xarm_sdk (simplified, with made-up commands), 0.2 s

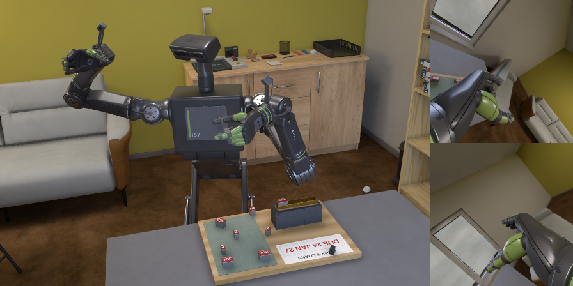R 381 -317 525, 83 55 -2, 54 -81 22, 96, tips 15 -12 123, 21 106 124, 4 106 125, -13 107 122, -28 104 102. L 492 75 332, 6 -99 -14, -99 -7 11, 53, tips 15 0 124, 15 -93 125, 6 -44 74, -10 -40 66, -22 -39 59. Base. Camera 1630 185 820, -90 -9 -42, -7 100 -6
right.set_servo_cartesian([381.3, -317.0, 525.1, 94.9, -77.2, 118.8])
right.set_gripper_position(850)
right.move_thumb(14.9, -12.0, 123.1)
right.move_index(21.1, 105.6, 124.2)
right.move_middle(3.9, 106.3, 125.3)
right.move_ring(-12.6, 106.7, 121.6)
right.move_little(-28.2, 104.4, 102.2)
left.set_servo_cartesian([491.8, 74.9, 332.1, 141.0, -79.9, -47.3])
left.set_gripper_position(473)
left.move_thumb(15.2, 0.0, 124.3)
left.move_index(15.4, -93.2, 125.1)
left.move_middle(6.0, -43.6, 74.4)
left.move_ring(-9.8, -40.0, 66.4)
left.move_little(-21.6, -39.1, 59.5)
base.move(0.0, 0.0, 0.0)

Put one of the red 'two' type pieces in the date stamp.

right.set_servo_cartesian([381.3, -316.9, 525.1, 94.9, -77.1, 118.8])
left.set_servo_cartesian([493.6, 94.5, 319.3, 169.4, -74.5, -76.5])
left.set_gripper_position(319)
left.move_thumb(15.2, -13.0, 124.3)
left.move_index(15.4, -80.2, 125.1)
left.move_middle(5.7, -43.1, 74.8)
left.move_ring(-9.8, -40.1, 66.5)
left.move_little(-21.5, -39.1, 59.3)
base.move(-0.1, 0.0, 0.0)
